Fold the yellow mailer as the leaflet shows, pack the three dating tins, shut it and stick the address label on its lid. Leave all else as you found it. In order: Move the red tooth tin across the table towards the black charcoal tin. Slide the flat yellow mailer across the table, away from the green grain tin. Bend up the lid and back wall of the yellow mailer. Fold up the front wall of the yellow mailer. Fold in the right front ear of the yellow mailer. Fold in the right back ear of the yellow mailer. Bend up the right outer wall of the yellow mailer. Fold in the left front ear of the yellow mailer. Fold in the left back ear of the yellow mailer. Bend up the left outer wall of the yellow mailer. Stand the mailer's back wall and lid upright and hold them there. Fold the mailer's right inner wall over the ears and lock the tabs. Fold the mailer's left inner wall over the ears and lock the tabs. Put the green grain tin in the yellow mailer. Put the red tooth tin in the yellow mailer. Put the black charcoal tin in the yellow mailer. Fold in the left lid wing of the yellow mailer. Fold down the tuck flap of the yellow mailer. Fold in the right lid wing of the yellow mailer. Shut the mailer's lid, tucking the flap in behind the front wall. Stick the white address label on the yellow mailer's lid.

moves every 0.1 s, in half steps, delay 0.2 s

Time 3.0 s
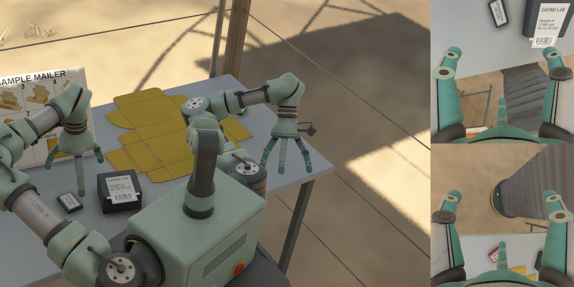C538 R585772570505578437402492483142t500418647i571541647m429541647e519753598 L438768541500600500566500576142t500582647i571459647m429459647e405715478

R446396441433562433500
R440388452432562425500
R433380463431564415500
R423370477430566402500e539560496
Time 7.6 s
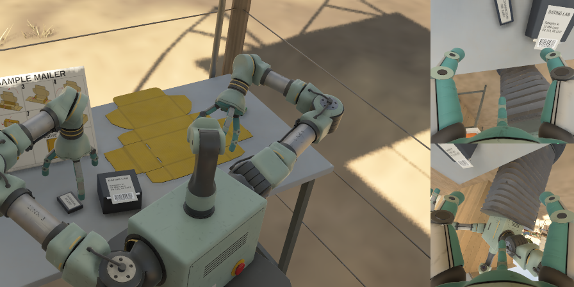C538 R532763586468568434589498454135t500424647i565538647m435538647e608730583 L436770535501600503553497585135t500576647i565462647m435462647e402717474

R517624541587498483500t500506498i495497498m505497498 L452534379516402486500t500493499i494503498m505503498
R515628541587498483500t500502499i502501499m498501499 L452534379513402484500t500495498i497502497m503502497
R509628542584498484500t500514501i482490501m518490501 L452534379513402483500t500493500i493504499m507504499
R504628541568498488500t500501499i499499499m501499499 L449534378514402480500t500492500i497502500m508504500
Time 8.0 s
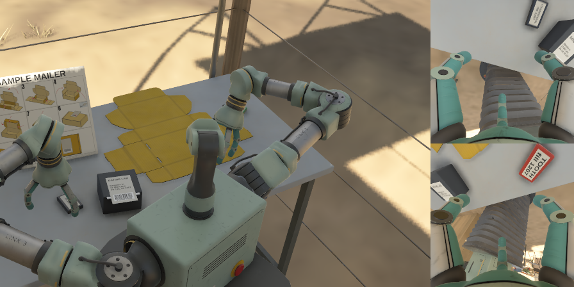C538 R535783593475592471589510456119t500432647i558533648m442533648e611721578 L428775517504599513504487599118t500568647i557467647m442467647e391728453

R502620540547496494500t500506500i491495500m509495500 L449534378513404478500t500492500i496502500m504502500
R500590530526498497500t500495499i508505498m492505498 L449534378512404474500t500501500i495503500m504502500
R502552518 L451534377511404472500t500492500i481511499m517510499
R503520508506500500500 L451532377512406470500t500499500i498501500m501501500
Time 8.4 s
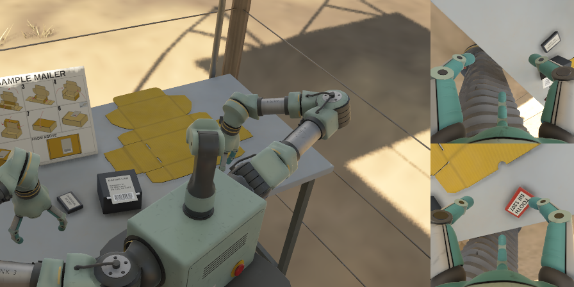C538 R536803601482598503591518462103t500438647i550529648m450529648e611722578 L420780500505597522454482587102t500558647i552470647m450471647e388738428

L455532382512410470500i500499500m499500500
L466522412509434478500t500501500i508496500m492496500
L481512447
hold
